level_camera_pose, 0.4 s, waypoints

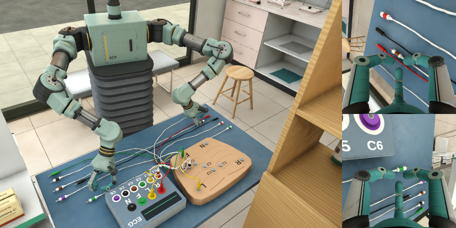R -262 887 645, -23 84 -49, -96 -27 -1, 20, tips 0 -18 133, 16 9 132, -16 9 133. L 184 891 1120, 47 83 29, 10 28 -96, 22, tips 0 19 133, 16 -9 132, -16 -10 132. Base. Camera 929, 2 61 79, 100 -4 0
R435722411477584451404473499020t500500500i500500500m500500500 L546723530547583529510528404022t500500500i500500500m500500500 B500500500

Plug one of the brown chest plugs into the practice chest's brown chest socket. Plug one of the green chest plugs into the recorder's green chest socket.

R434724411477584451404473499020m500501500 L546724530547584529510528404022t500501500i500501500
